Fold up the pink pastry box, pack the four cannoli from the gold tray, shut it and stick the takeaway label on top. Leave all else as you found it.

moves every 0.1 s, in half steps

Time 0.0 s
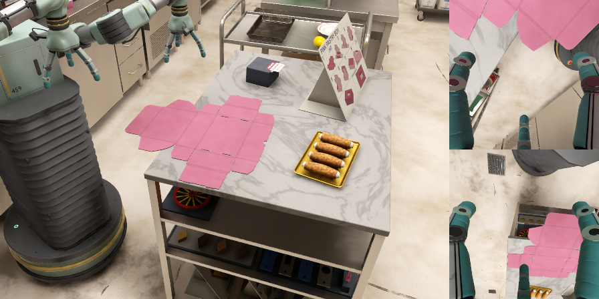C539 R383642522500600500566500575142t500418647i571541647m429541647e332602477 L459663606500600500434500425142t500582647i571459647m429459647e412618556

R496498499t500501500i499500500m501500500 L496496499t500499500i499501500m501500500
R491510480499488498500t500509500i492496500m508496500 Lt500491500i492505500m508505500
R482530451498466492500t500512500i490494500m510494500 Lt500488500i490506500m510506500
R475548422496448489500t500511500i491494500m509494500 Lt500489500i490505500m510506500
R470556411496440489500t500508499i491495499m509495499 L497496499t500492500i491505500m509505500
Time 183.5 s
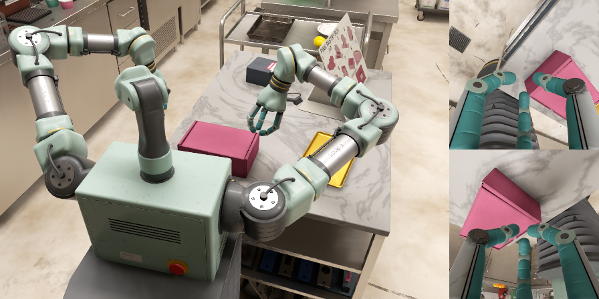C539 R527675495464593496484489402017t500482646i514508646m486508646e592635444 L446673520512599509557486581030t500523647i520489646m480489647e377604483

R560494485489542545500m498501501 L497498499501498502500
R560494485489542545500i501500500
R560494485489544545500
R550494486491536537500
R530496490495522523500
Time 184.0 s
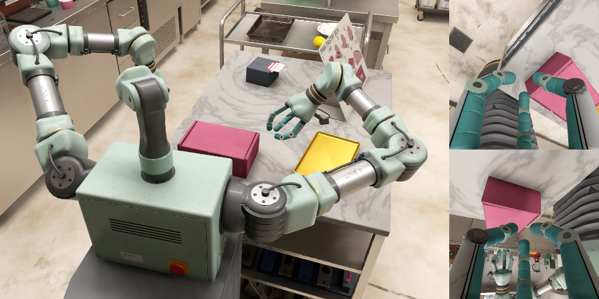C539 R539673493435576506460472413022t500481646i516509647m484510646e604647426 L446673520511599509556486581030t500523647i520489646m480489647e377604483

hold
L498498501
R496498499500500500500
hold
hold
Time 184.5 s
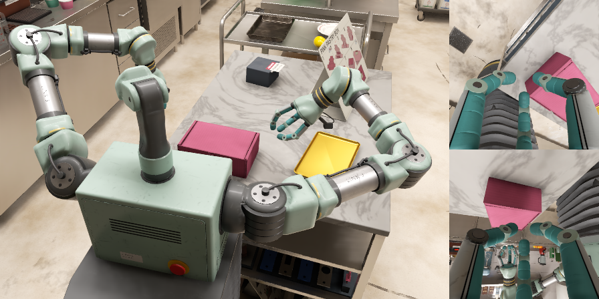C539 R541673492432573508458470414022t500481646i516509647m484510646e605649424 L446673520511599509556486581030t500523647i520489646m480489647e377604483

hold
R498496494 L497498497
R496496495
hold
L497498499
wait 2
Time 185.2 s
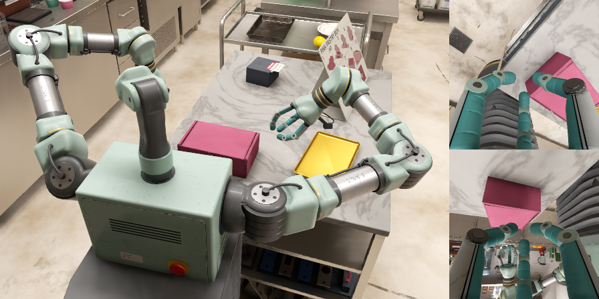C539 R541673492432573508458470414022t500481646i516509647m484510646e605649424 L446673520511599509556486581030t500523647i520489646m480489647e377604483

B500501499
B498506494
B496514485
B494522476
B492530468
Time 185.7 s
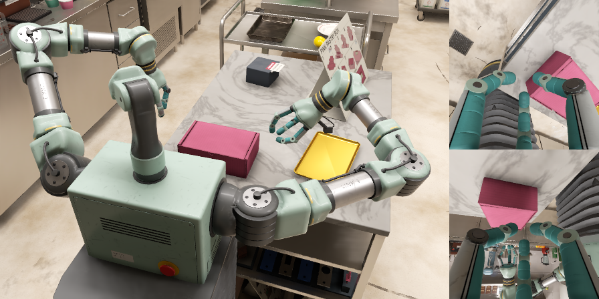C539 R539673488433573511454470417022t500481646i516509647m484510646e601649418 L446673521511599509560486578030t500523647i520489646m480489647e375604486

R493496498 B489538460
B488545452
B487552445
B486557439
B485562434
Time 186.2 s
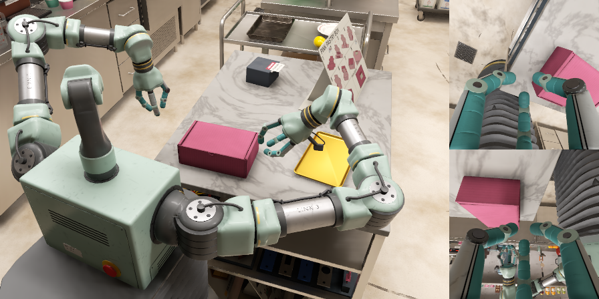C539 R529673472436573524439470427022t500481646i516509647m484510646e578649394 L444673523513599506574486565030t500523647i520489646m480489647e369604501

B484566430
B484569427
B484571425
B484572424
B483571424
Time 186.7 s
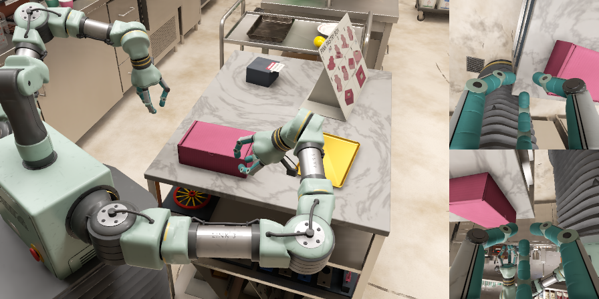C539 R511673455445573540421470446022t500481646i516509647m484510646e538649367 L442673527514599503589486543030t500523647i520489646m480489647e364604525

B483570425
B484568427
B485565431
B486561435
B490557437
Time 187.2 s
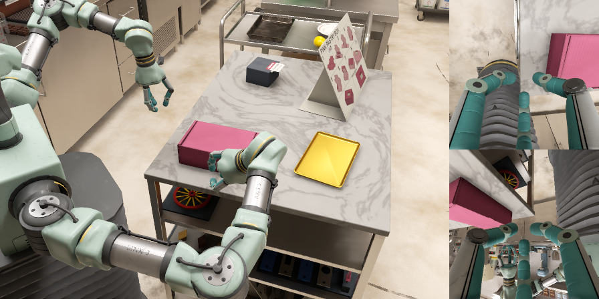C539 R493674443456572553411469468022t500481646i516509647m484510646e493648351 L445673529513599499597487519030t500523647i520489646m480489647e364604549

B489550447
B488543456
B489536463
B492527470
B494519478
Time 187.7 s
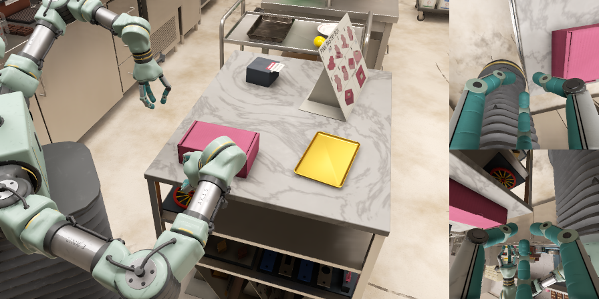C539 R478673440465573558407470481022t500481646i516509647m484510646e464648347 L443673532514599497599486505030t500523647i520489646m480489647e368604564

B496511488
B498505494
B500506493
B500513484
B500523472
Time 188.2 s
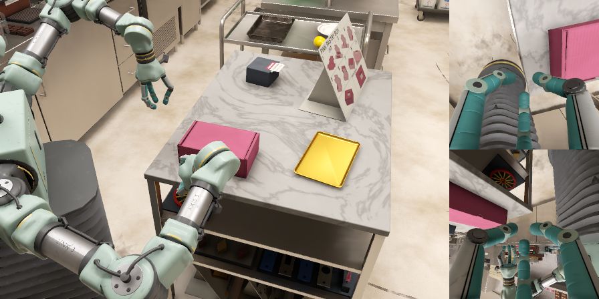C539 R476673438467573560406470485022t500481646i516509647m484510646e458648347 L445673532514599497599486500030t500523647i520489646m480489647e370604568

B500531462
B501539453
B502545445
B503551437
B504555430
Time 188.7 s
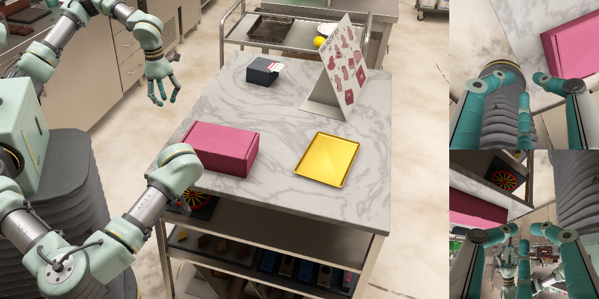C539 R463672438480574565404471503022t500481646i516509647m484510646e433648350 L451672536514599493597485482030t500523647i520489646m480489647e385604583

B505559425
B506564420
B507569417
B505568417
B503566417
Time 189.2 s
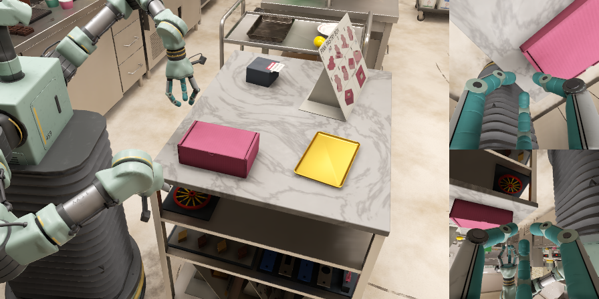C539 R451673436499573568410470531022t500481646i516509647m484510646e392649360 L467672534511599490588486454030t500523647i520489646m480489647e418602596

B503565418
B503563421
B504560426
B504555431
B503550437
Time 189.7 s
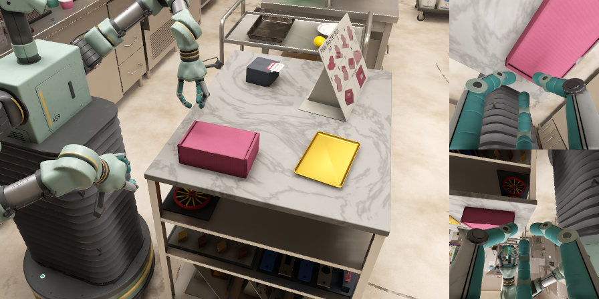C539 R436673439518573566422470554022t500481646i516509647m484510646e361649384 L478672529508599488572486432030t500523647i520489646m480489647e450603602

B502545444
B502539452
B501531461
B500522472
B500514482
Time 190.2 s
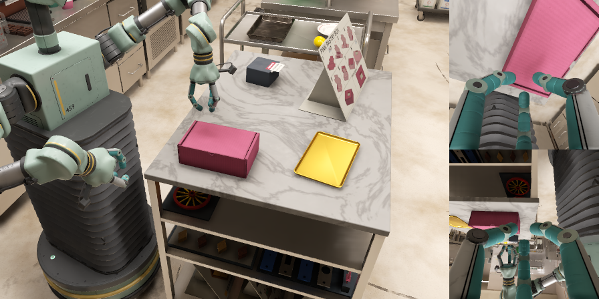C539 R431673444527573562430470565022t500481646i516509647m484510646e347649401 L486673526505599487561486422030t500523647i520489646m480489647e469604602

hold
hold
hold
hold
hold
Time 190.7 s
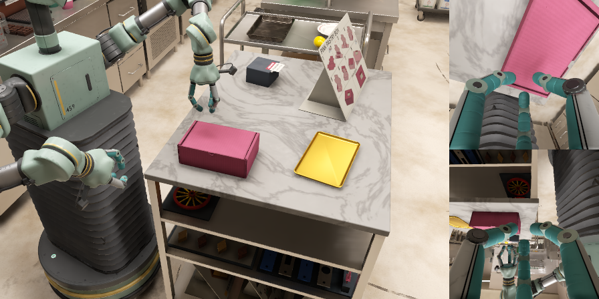C539 R430673443527573562431470566022t500481646i516509647m484510646e346649402 L486673525505599487561486422030t500523647i520489646m480489647e470604602

hold
hold
hold
hold
L536498535512486490500
L574500569521472479500e495494504
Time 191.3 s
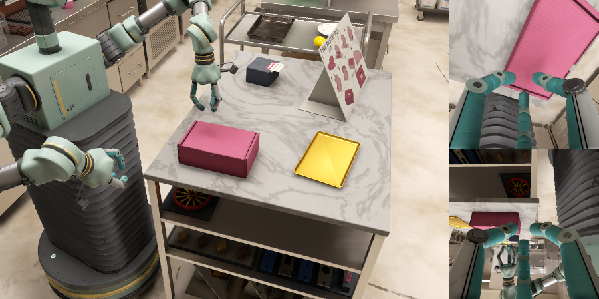C539 R430673443527573562431470566022t500481646i516509647m484510646e346649402 L489673528509599490564487424030t500523647i520489646m480488647e470603602

L602502596529460472500e501502508
L604506603532456469500e509518508
L602510608534456468500e518532505
L600514609534456468500e521538502
L596516610534456468500e523540499
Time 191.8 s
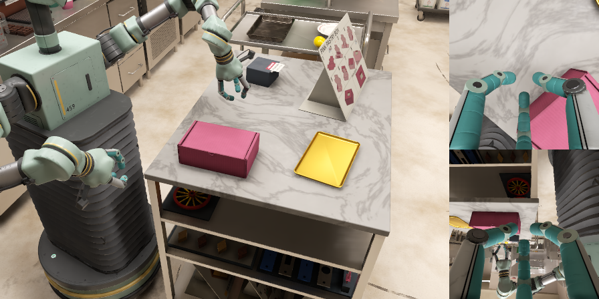C539 R430673443527573562431470566022t500481646i516509647m484510646e346649402 L513675551530593520582486445030t500523647i520489646m480488647e472607605

L590518612534456468500e522538495
L585520614534456468500e520536491
L581522615534454468500e518530484
L575526617534454468500e518528477
L571526618536456468500e519530473
